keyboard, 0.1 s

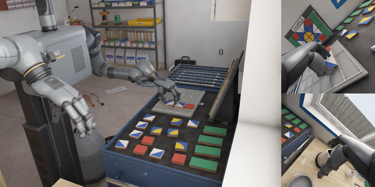R -204 326 545, 0 100 0, 90 0 -45, 96, tips 17 -13 122, 29 106 123, 6 107 125, -18 107 121. L 112 563 1101, 24 97 -6, -86 24 45, 41, tips 16 -17 124, 26 -75 125, 6 -75 125, -14 -43 56. Base. Camera 597, -3 42 91, 100 7 0

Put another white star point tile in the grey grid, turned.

L> z4
